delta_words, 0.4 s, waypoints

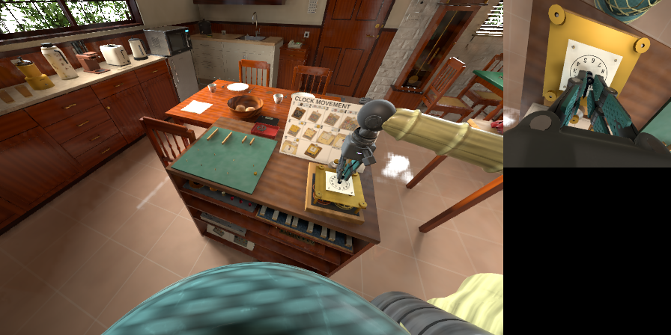R 346 465 430, 0 100 -1, -96 0 28, 13. Base. Camera 609, 0 71 70, 100 0 0

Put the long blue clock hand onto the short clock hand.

R down 10 tipaway 0 close 4 B500500500
